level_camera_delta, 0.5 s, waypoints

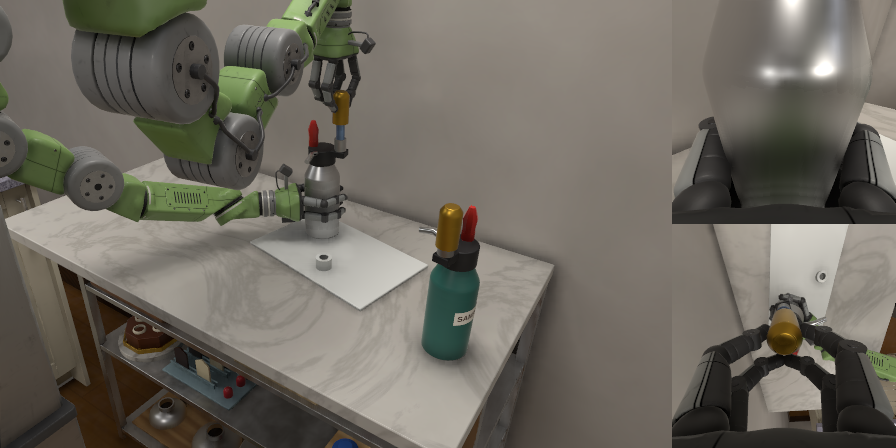R 4 314 1078, 0 100 1, -62 1 -79, 28, tips 18 -21 147, 18 23 147, -18 6 141, -18 -6 141. L 22 546 1092, 98 0 18, 18 0 -98, 30, tips 19 27 144, 18 -19 143, -18 -20 143, -18 19 143. Base. Camera 1556, 1 49 87, 100 -2 0

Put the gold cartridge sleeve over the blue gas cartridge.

R500534500500500500486t500517494i500475491m500495498r500504498 L499500500500500500485t500471487i499528490m499529489r499473491 B500500500
